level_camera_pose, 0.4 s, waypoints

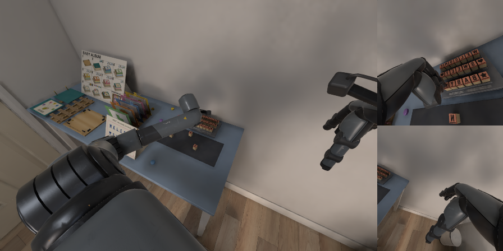R 294 239 181, 0 100 0, 65 0 76, 96, tips 17 -13 122, 29 106 123, 6 107 125, -18 107 121. L 32 567 591, 0 100 -1, -15 -1 -99, 0, tips 23 -43 81, 23 -47 124, 6 -44 75, -13 -40 67. Camera 621, 0 72 70, 100 0 0
R574560295500600500565500576096t500500500i500500500m500500500r500500500 L508642398500600499485499401000t500500500i500500500m500500500r500500500

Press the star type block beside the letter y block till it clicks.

R573560295 L508645397500600500485499401000t500499500i500499500m500500501
